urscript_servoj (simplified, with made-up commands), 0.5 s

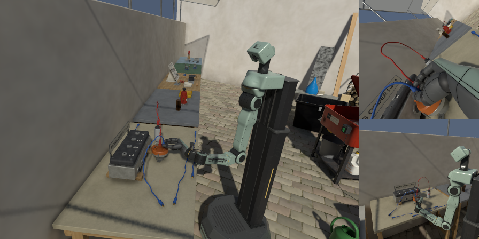R joints -15 -1 110 -83 -70 157, 618 -85 139, 96 -28 -2, -28 -96 4, 10, tips 19 38 149, 31 67 150, 9 68 150, -14 52 67. Torso joints 593. Base. Camera 887 1122 870, -26 -88 -40, -96 27 4
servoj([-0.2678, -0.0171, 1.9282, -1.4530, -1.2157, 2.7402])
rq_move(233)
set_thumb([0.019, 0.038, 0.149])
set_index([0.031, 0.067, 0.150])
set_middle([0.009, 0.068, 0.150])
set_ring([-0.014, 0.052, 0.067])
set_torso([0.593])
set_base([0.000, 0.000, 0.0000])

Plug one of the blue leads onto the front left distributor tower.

servoj([-0.2667, -0.0196, 1.9165, -1.4567, -1.2130, 2.7535])
rq_move(255)
set_thumb([0.021, 0.060, 0.142])
set_index([0.029, 0.058, 0.146])
set_middle([0.008, 0.058, 0.146])
set_base([0.000, 0.000, -0.0001])
